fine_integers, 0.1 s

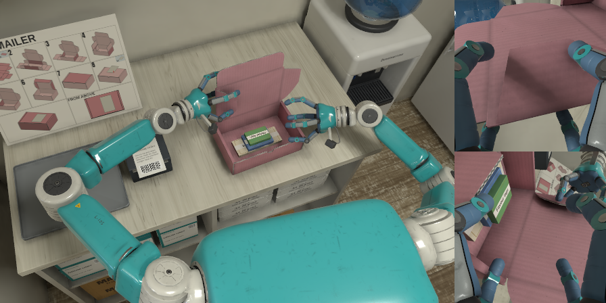R 474 -128 973, 26 93 -25, 70 0 71, 93, tips 0 -53 123, 53 0 123, 0 53 123, -52 0 123. L 562 48 1035, 42 -89 -20, -66 -15 -74, 94, tips 0 55 123, 53 0 123, 0 -53 123, -53 0 123. Base. Camera -142 220 1901, 51 -13 -85, -22 -98 2
47371,-12787,97285,-11033,-19909,-17162,9259,0,-5333,12304,5265,0,12342,0,5265,12342,-5217,0,12341,56153,4842,103508,12654,-19239,18666,9446,0,5492,12293,5298,0,12325,0,-5294,12348,-5280,0,12310,0,0,0

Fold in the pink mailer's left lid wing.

47457,-12733,96303,-11122,-19710,-16966,9615,0,-5702,12294,5248,0,12336,0,5245,12306,-7164,0,11928,59099,4498,103379,12704,-19207,18712,9349,0,5441,12278,5350,0,12301,0,-5386,12318,-5345,0,12292,-8,-1,6
